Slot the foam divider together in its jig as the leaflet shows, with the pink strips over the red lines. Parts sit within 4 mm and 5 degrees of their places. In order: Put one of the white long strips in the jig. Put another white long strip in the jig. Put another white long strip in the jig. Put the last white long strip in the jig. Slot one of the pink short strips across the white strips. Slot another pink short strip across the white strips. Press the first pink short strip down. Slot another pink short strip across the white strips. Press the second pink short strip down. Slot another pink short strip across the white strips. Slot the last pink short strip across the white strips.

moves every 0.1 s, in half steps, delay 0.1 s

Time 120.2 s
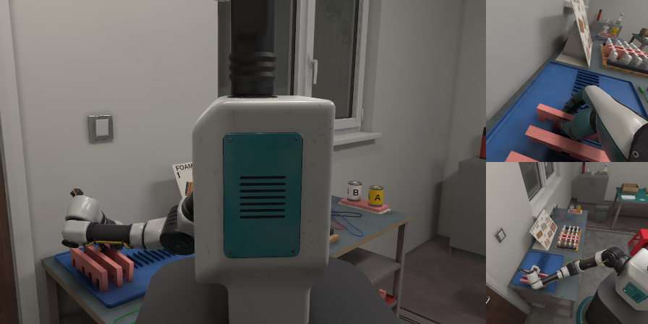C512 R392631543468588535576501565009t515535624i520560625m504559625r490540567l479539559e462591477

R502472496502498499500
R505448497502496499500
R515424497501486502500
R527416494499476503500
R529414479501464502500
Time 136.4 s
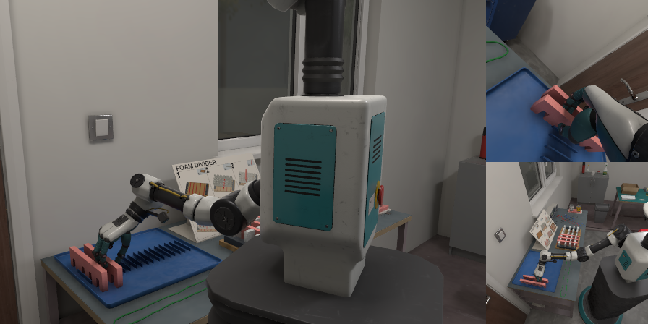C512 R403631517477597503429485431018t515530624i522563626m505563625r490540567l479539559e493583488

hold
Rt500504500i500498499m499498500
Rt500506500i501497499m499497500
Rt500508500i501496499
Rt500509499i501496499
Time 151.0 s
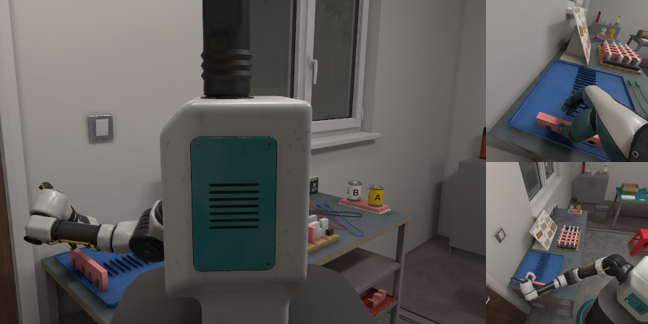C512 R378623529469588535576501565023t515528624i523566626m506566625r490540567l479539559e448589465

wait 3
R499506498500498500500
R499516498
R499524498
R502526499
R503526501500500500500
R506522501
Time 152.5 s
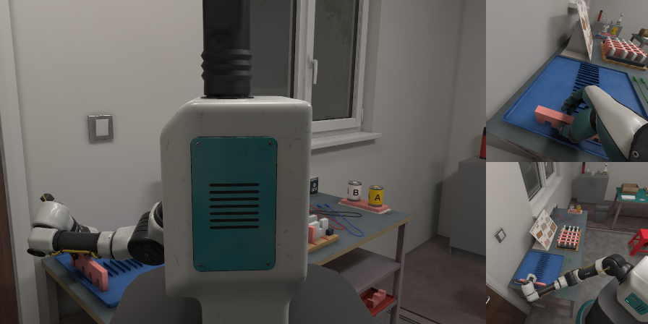C512 R378631529469588535575501566023t515528624i523566626m506566625r490540567l479539559e447591463

hold
Rt500503500m500498500
Rt500505500i499498499m500497500
Rt500506499i499497498m500496499
Rt501508498m500496499
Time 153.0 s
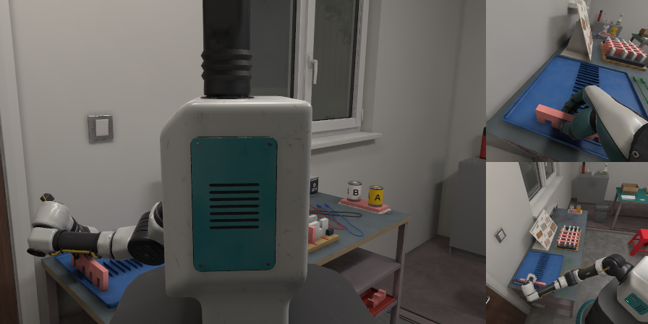C512 R378631529469588535575501566012t515533625i521560626m504560626r490540567l479539559e447591463

Rt501508497i499496498m500496498
Rt501509496m501496498
Ri500495499
hold
hold
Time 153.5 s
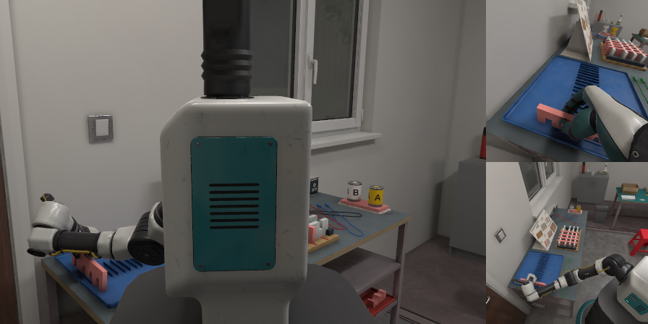C512 R378631529469588535575501566009t516535623i520559625m505559625r490540567l479539559e447591463

R503478498
R506458498
R521434498500496500500
R536424496500492500500
R548416493500490500500
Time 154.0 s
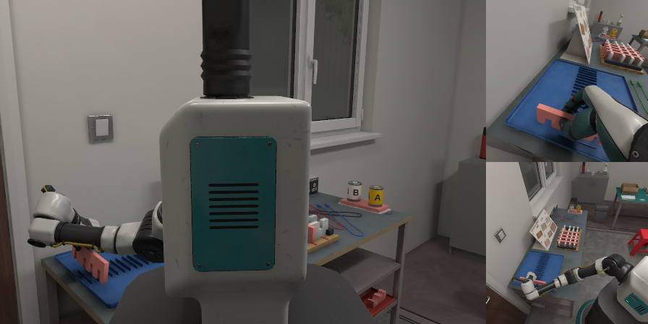C512 R381621529468588534574501568008t516535623i521559625m505559625r490540567l479539559e453590468

R552418492500488500500
R548428493500490500500
R539446494500492500500
R523470495500494500500
R509486496
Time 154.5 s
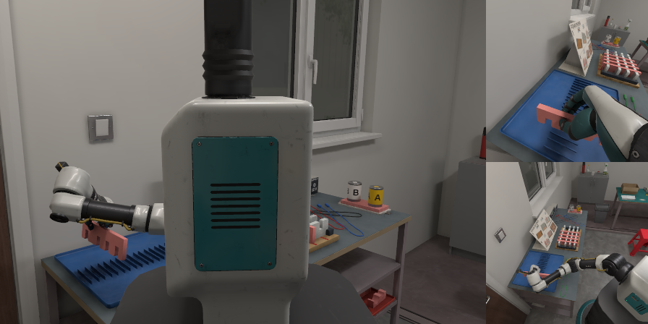C512 R391607528465588532568501573008t516535623i521559625m505559625r490540567l479539559e467584482

hold
hold
R501498497
R501498497
hold
B498498497
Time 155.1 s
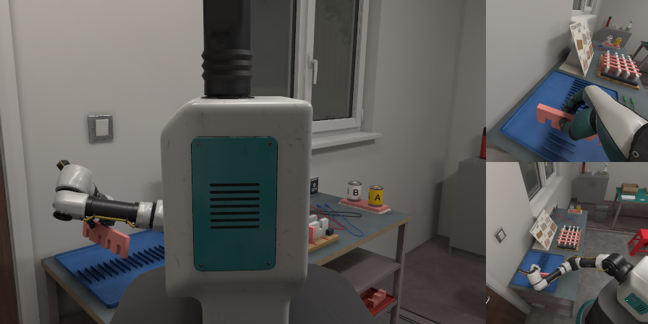C512 R391607528465588532568501574008t516535623i521559625m505559625r490540567l479539559e468584482

B494494491
B489490484
B484486478
B480483472
B477480467
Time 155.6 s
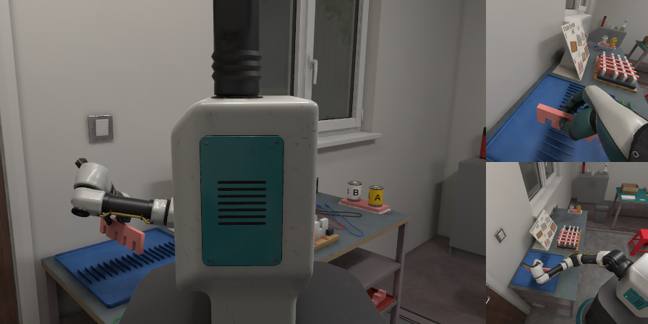C512 R406607540467588534572501569008t516535623i521559625m505559625r490540567l479539559e481584489

B473477462
B470475458
B468473455
B467471453
B466470451
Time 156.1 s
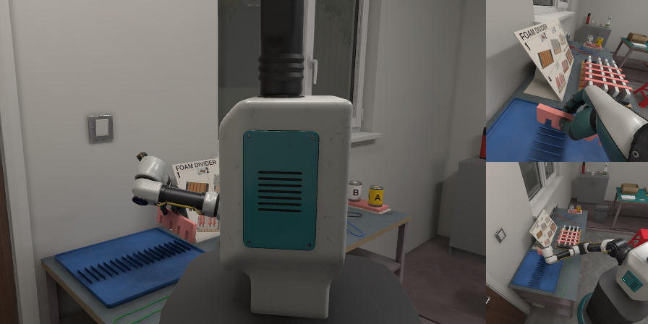C512 R443607562472588538581501559008t516535623i521559625m505559625r490540567l479539559e506584500

B465470450
B465471451
B466472453
B467473455
B470475458
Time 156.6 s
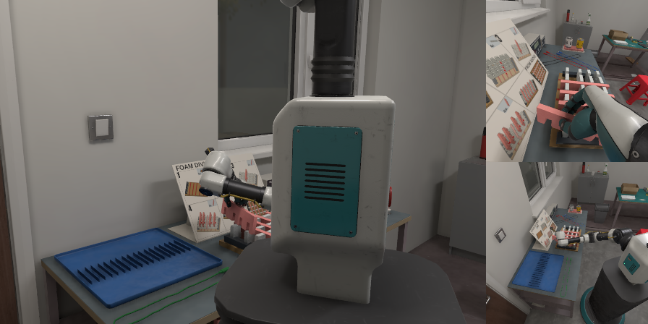C512 R494607583479588542590501543008t516535623i521559625m505559625r490540567l479539559e545584511

B474477462
B477479467
B481483473
B484486478
B489490484
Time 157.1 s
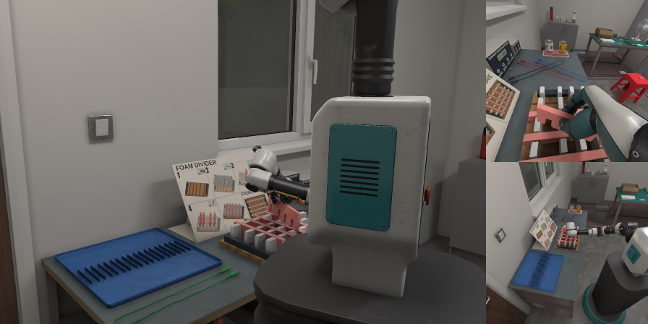C512 R532607592484588545595501532008t516535623i521559625m505559625r490540567l479539559e575584515

B494494490
hold
hold
hold
hold
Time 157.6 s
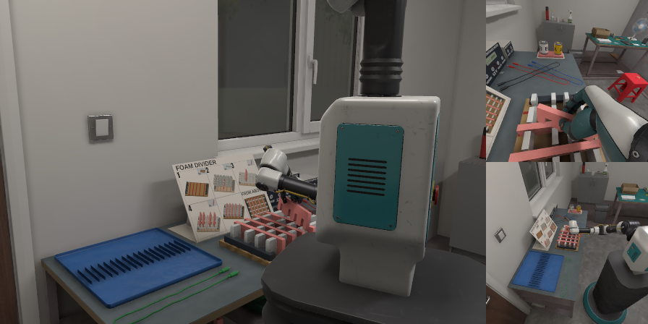C512 R539607593485588545596501530008t516535623i521559625m505559625r490540567l479539559e582584515

hold
hold
hold
hold
R500490512502492499500
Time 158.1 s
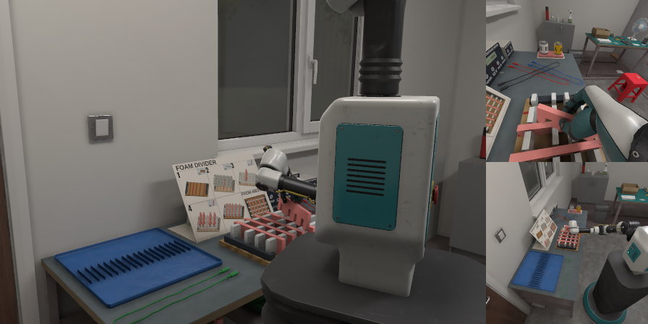C512 R539607593485588545596501530008t516535623i521559625m505559625r490540567l479539559e582584515

R503484529501484497500
R507482551502474496500
R509488561501468494500
R511494567503464493500
R509500568504462495500
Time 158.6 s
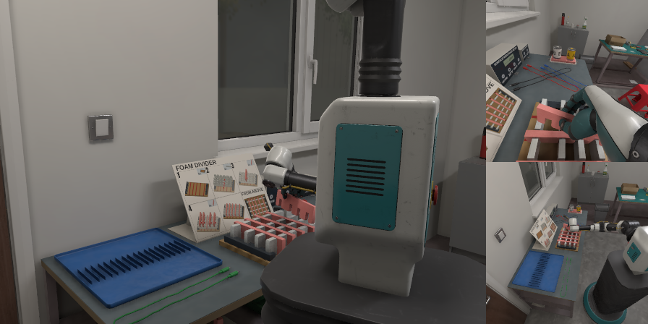C512 R540605603480588543589498546008t516535623i521559625m505559625r490540567l479539559e587578518

R507504562504466495500
R506508553505470497500
R505512540503478498500
R505512526503484498500
R502508513
